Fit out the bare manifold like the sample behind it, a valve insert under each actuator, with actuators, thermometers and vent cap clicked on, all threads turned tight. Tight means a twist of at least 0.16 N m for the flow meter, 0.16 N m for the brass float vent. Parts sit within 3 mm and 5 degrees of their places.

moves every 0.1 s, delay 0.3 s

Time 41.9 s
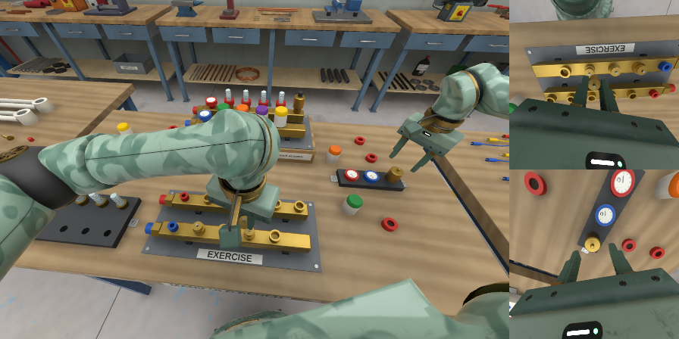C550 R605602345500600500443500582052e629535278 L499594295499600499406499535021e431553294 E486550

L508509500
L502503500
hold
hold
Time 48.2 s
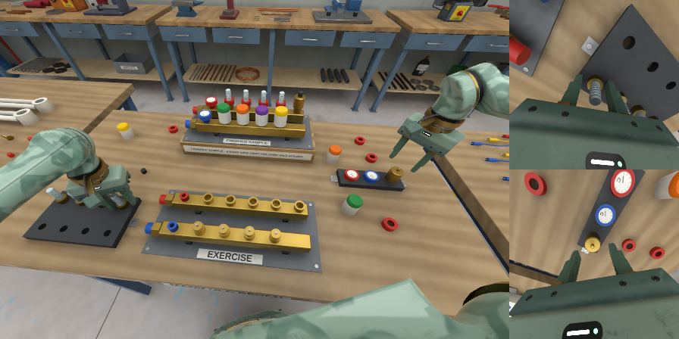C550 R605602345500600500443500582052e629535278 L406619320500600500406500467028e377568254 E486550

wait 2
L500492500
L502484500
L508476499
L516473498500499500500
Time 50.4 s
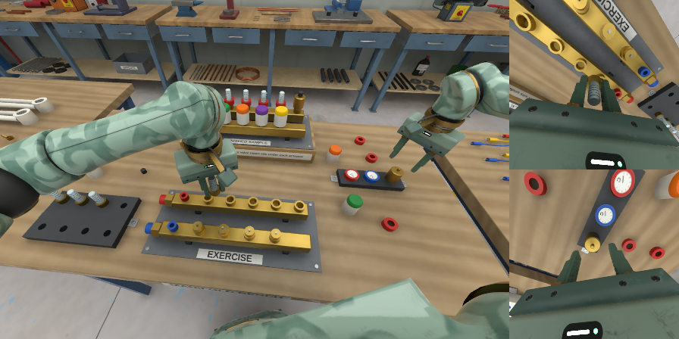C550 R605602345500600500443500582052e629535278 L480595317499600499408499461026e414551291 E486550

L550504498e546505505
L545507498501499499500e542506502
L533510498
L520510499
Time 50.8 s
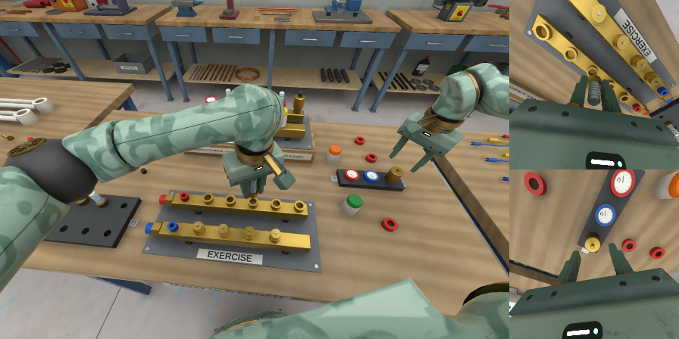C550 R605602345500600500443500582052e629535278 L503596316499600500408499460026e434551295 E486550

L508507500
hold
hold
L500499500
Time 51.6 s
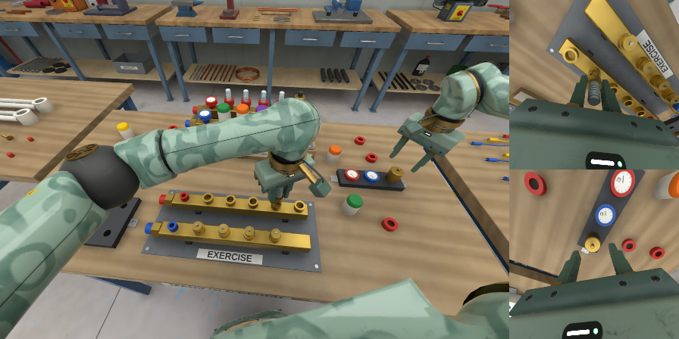C550 R605602345500600500443500582052e629535278 L513600315500600500409500459026e444553295 E486550

L500509500
L500509499
L500508499
hold
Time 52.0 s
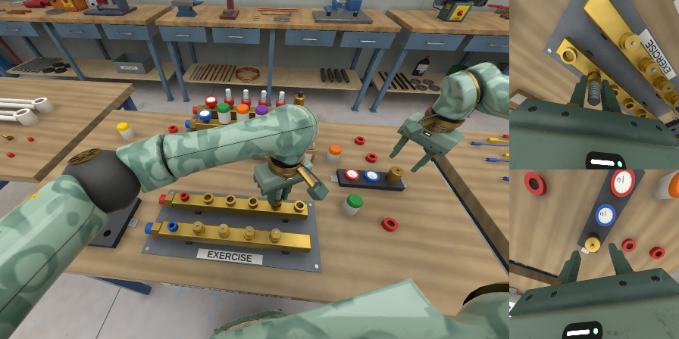C550 R605602345500600500443500582052e629535278 L513604315500600500409500459026e444555294 E486550

L500503499
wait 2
L500502499499524500500e502511497
L500502500499549501500
L500501500499560501500e505517494
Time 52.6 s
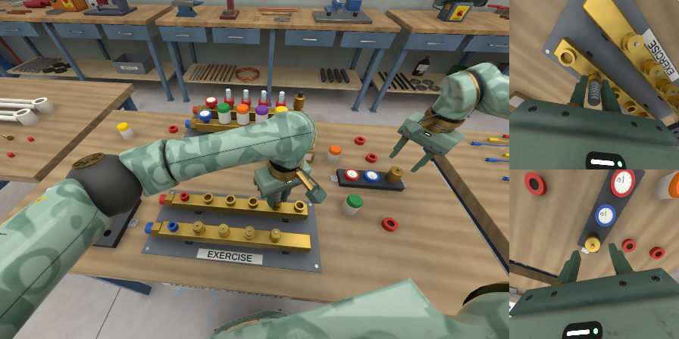C550 R605602345500600500443500582052e629535278 L513605315500600501409500459026e444557294 E486550

L501501500499561501500
L501501500499561502500e507516493
L501501500499562502500
L501501500500562502500e505507497
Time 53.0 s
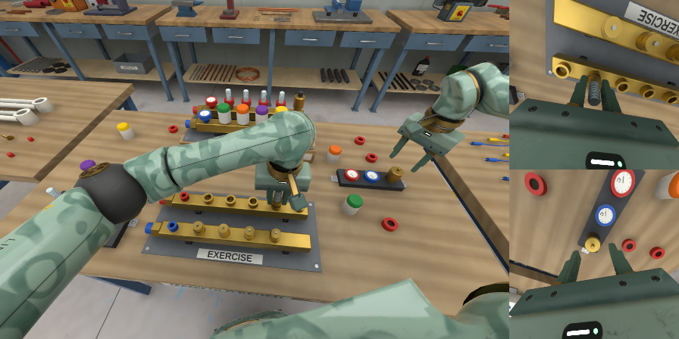C550 R605602345500600500443500582052e629535278 L513606315501600500403501525026e445563292 E486550

L501501500500561501500
L501501500500561501500e501502499
L501501500500561501500e500498501
L501501500500561501500
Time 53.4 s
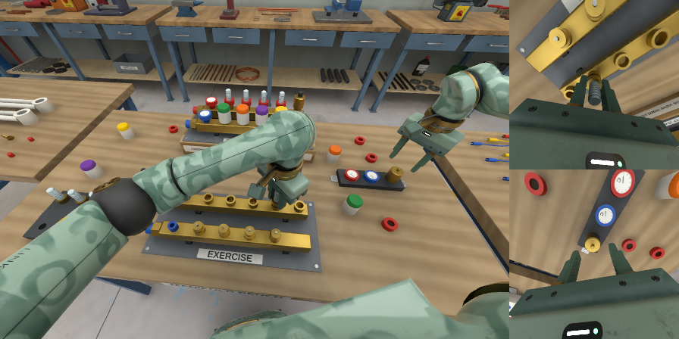C550 R605602345500600500443500582052e629535278 L513606315500600500459501591026e447567290 E486550

L501501499500562501500e501500500
L501501499499562502500
L501501499499561502500e502500500
L501501499499561501500e501500500
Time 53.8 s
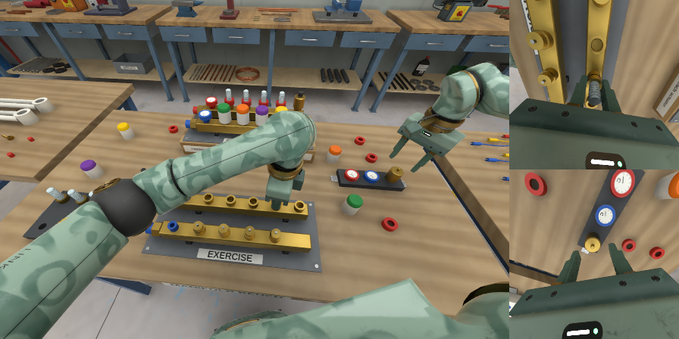C550 R605602345500600500443500582052e629535278 L513606315501600500534500594026e447567290 E486550

L501501499499561501500e501501500
L501501499499561501500e501499500
L501501499499561502500
L501501499499561502500e502500500
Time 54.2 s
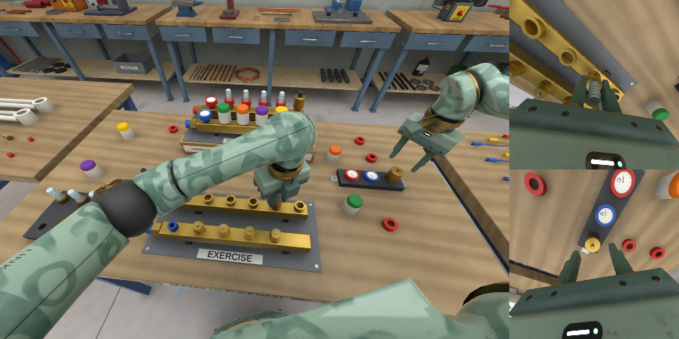C550 R605602345500600500443500582052e629535278 L513606315501600500598499521026e447567290 E486550

L501501499499562502500e501500501
L501501499499561501500e501500500
L501501499500557501500e501501499
L501501499500536501500
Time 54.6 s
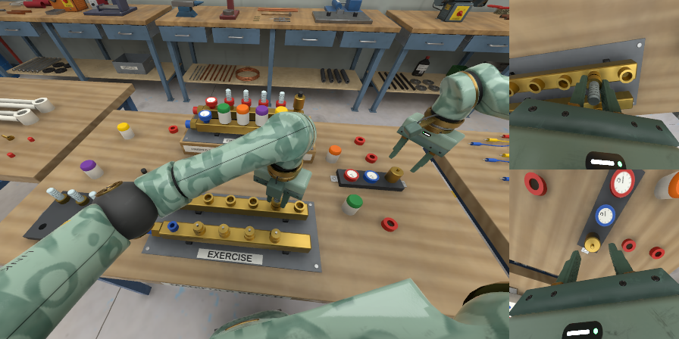C550 R605602345500600500443500582052e629535278 L513606315500600500578500437026e447567290 E486550

L501501499500514501500
hold
hold
L501501499500500500513
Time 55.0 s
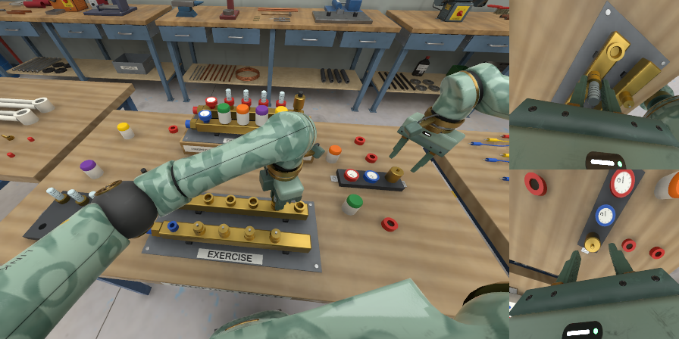C550 R605602345500600500443500582052e629535278 L513606315500600500524500403026e447567290 E486550

hold
hold
hold
L499499500500496500500
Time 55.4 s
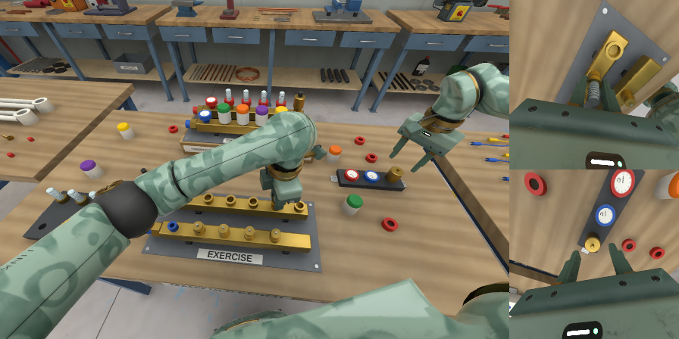C550 R605602345500600500443500582052e629535278 L513606315500600500522500403039e447568290 E486550

L499498500501476500500
L500497500501454499500
L500498500501444499500
L499499500500443499500
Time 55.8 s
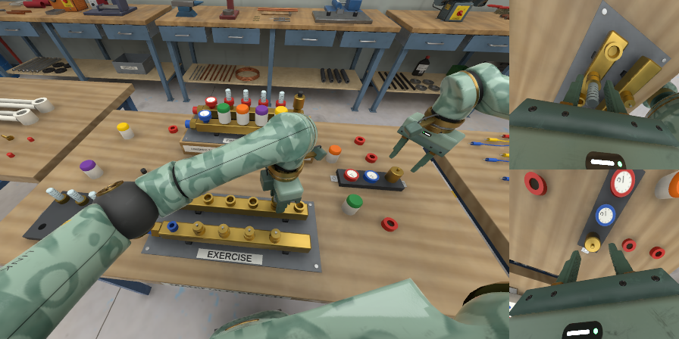C550 R605602345500600500443500582052e629535278 L513606315500600500528500404039e447566290 E486550

L499500499500442499500e496487505
L500500499501442499500
L500499499501442499500
L499499500501442499500
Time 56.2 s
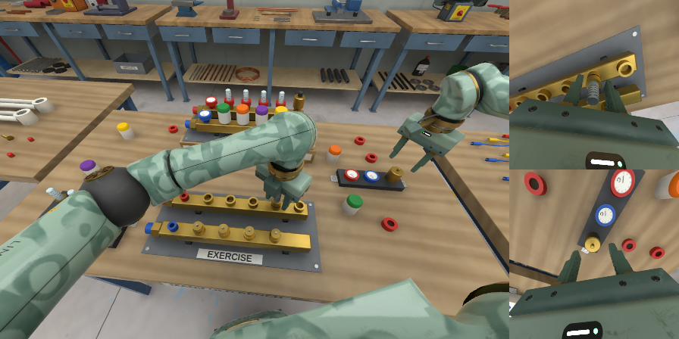C550 R605602345500600500443500582052e629535278 L513606315500600500583500445039e445561292 E486550

L499500500500442499500
L500500499500443499500e500487503
L500499499501442500500
L500499499501442500500
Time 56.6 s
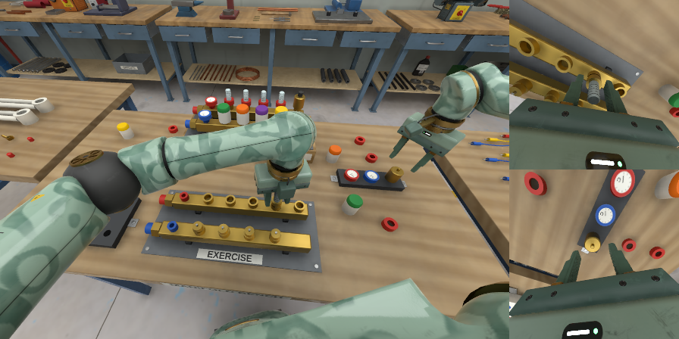C550 R605602345500600500443500582052e629535278 L513606315500600500593500537039e443553295 E486550

L500499500501442499500
L499500500501442499500
L499500500501443499500
L500499499500443499500e501487501
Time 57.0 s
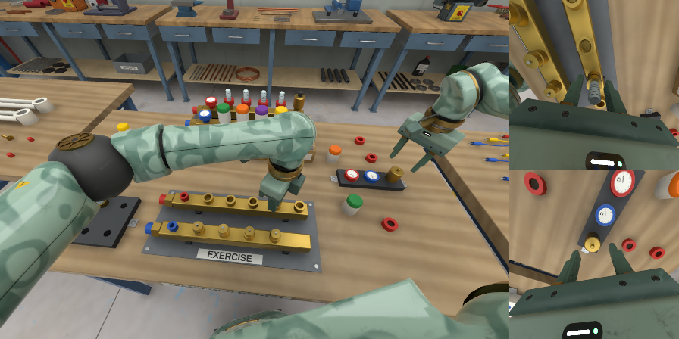C550 R605602345500600500443500582052e629535278 L513606315500600500533500594039e443546296 E486550

L500499499500442499500
L499500500501442499500
L499500500501442499500
L499499499501442499500
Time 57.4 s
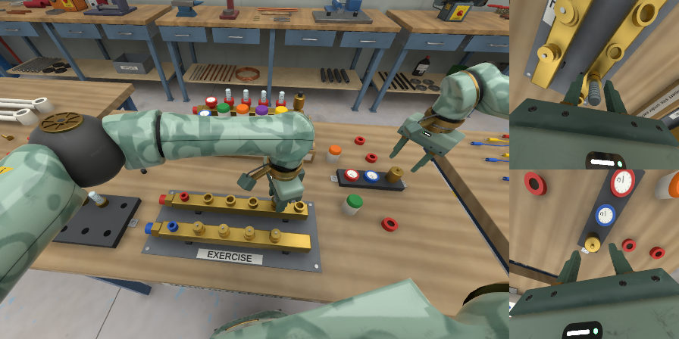C550 R605602345500600500443500582052e629535278 L513606315500600500451500587039e444539296 E486550

L500499499501442499500
L500499499501446500478
L500499500500466500500
hold
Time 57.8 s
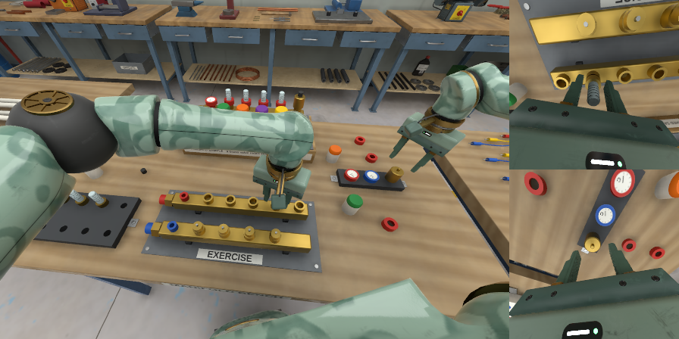C550 R605602345500600500443500582052e629535278 L513606315500600500402500520039e445531296 E486550

hold
L498499500500504500500
L498500500500525500500
L499500500499547500500
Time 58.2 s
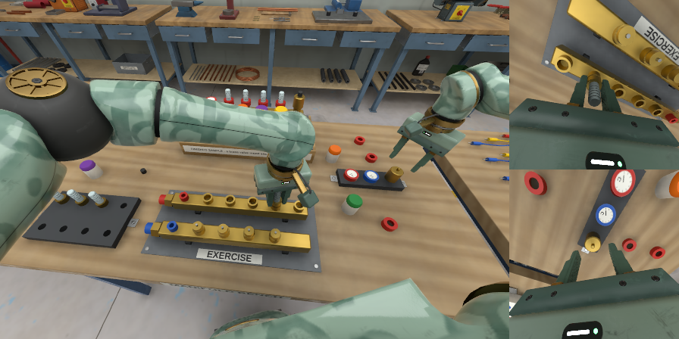C550 R605602345500600500443500582052e629535278 L513606315500600500402500479026e446529296 E486550

L499500500499558501500
L499500500499559501500
L499499500499559501500
L499499500499559501500
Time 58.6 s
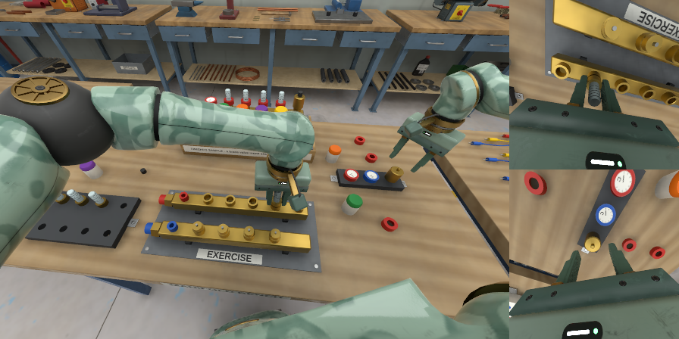C550 R605602345500600500443500582052e629535278 L513606315500600500403500524026e445534296 E486550

L500499500499559501500
L500499500499559501500
L500499500499560501500
L500499499499559501500
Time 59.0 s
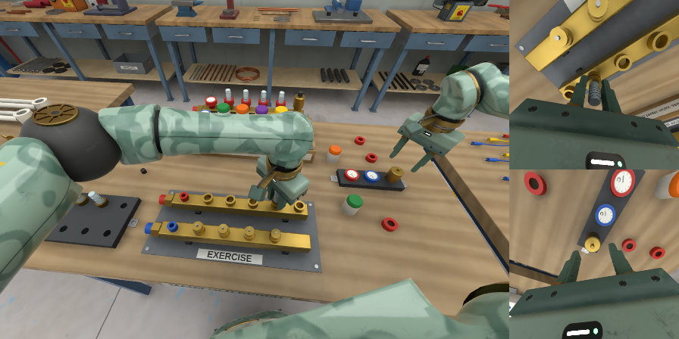C550 R605602345500600500443500582052e629535278 L513606315500600500455500590026e443542296 E486550

L500499499499559501500
L501499499499559501500e501520496
L501499499499559501500
L501499499499560501500
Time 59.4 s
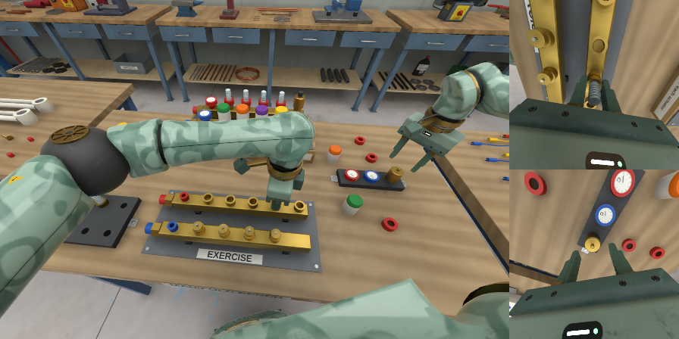C550 R605602345500600500443500582052e629535278 L513606315500600500540500592026e443548295 E486550

L501499499499560501500
L501499499499559501500
L501499499499559502500
L500499499499559502500e506515495
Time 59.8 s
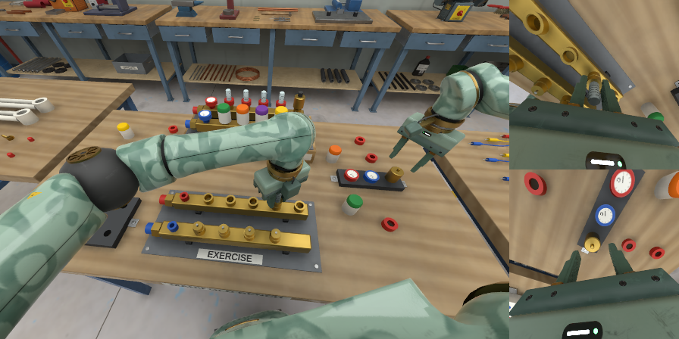C550 R605602345500600500443500582052e629535278 L513606316500600501596499528026e443556294 E486550

L500499499499559502500
L500499499499559501500
L501499499499559501500
L501499499500555501500e507513494
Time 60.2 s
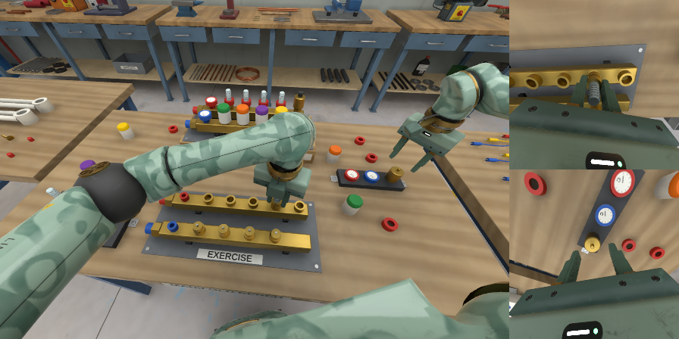C550 R605602345500600500443500582052e629535278 L513606315500600500584500445026e445563292 E486550

L500499499500535501500
hold
L500498499500502500500
hold
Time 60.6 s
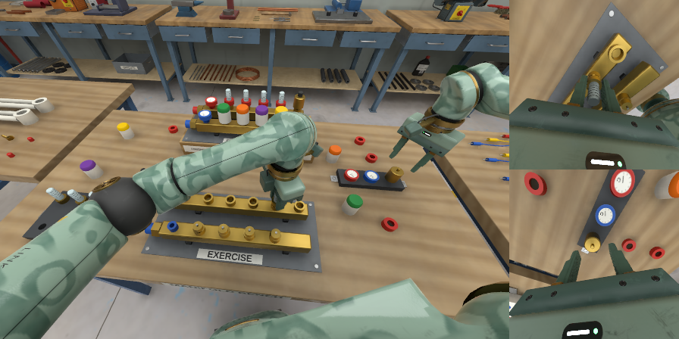C550 R605602345500600500443500582052e629535278 L513606315500600500518500402026e447568289 E486550

L500498499500500500513
hold
L500499500
hold
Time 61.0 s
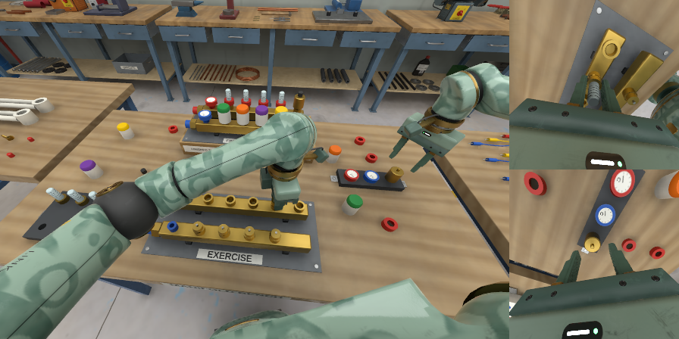C550 R605602345500600500443500582052e629535278 L513606315500600500513500401028e447568289 E486550

L500500500500496500500
L500500499500476500500
L499500499501454500500
L499500500501443499500e495488505
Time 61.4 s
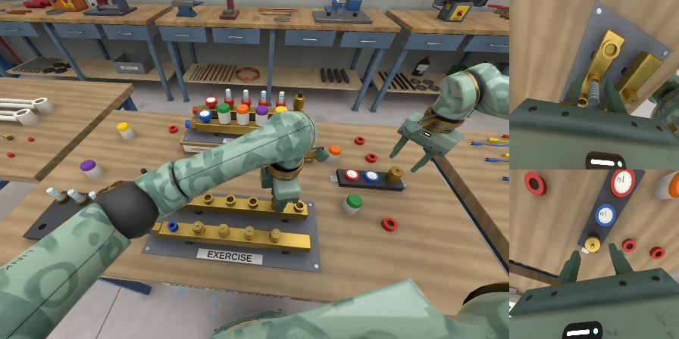C550 R605602345500600500443500582052e629535278 L513606315500600500514500401039e447567290 E486550

L499500500501441499500
L500500499501441499500
L500499499501441499500
L499499499500441499500
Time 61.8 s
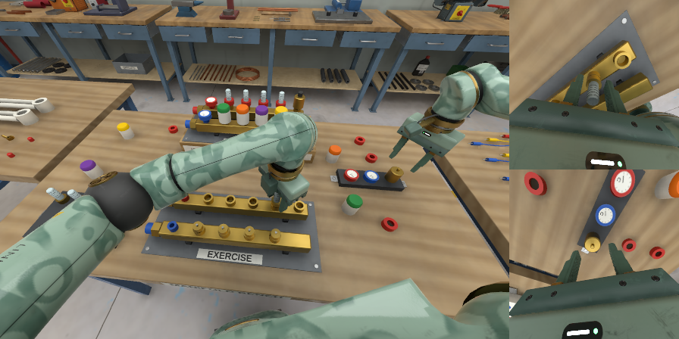C550 R605602345500600500443500582052e629535278 L513606315500600500572500431039e445562292 E486550

L499500500500441499500e497488504
L500500500501441499500
L500499499501442499500
L499499499501442499500
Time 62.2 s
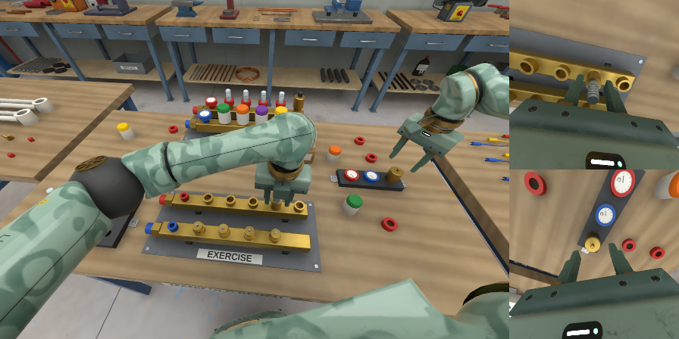C550 R605602345500600500443500582052e629535278 L513606315500600500599500510039e444556294 E486550

L499499499501441499500
L500499500500441499500
L500500500500441499500e501486502
L500500499500441500500
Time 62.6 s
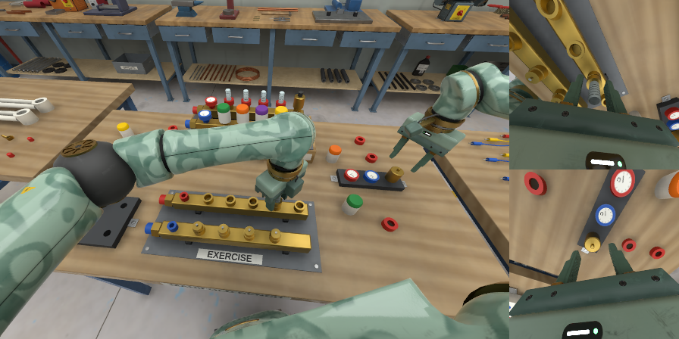C550 R605602345500600500443500582052e629535278 L513606315500600500557500582039e443548296 E486550

L499499499501441500500
L499499500501441499500
L499500500501441499500
L500500499501441499500
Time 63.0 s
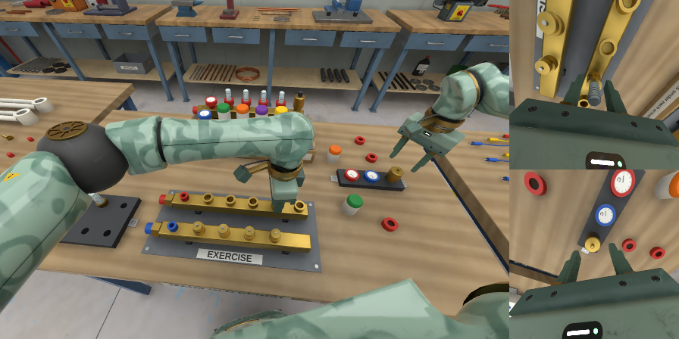C550 R605602345500600500443500582052e629535278 L513606315500600500473500596039e443541296 E486550

L500499499501442499500
L500499499501441499500
L499499500500445499478
L499499500500465500500
